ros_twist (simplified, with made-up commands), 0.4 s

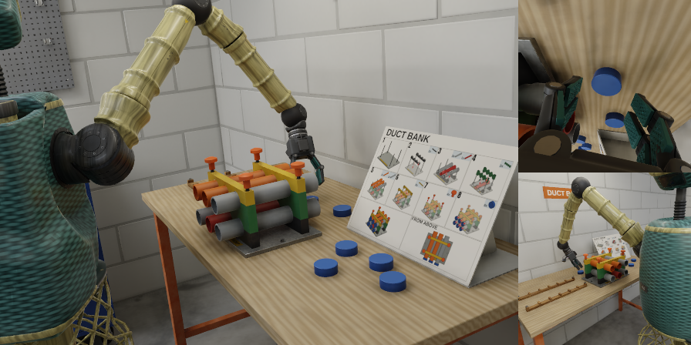R 439 -726 72, -45 -12 -88, 25 -97 0, 74. Base. Camera -1107 -723 526, 96 9 -25, 7 -99 -10

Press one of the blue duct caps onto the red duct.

twist: {linear: {x: -0.040, y: -0.012, z: -0.074}, angular: {x: 0.00, y: 0.00, z: 0.00}}
gripper: {position: 0.074}
cmd_vel: {linear: {x: 0.000, y: 0.000}, angular: {z: 0.000}}
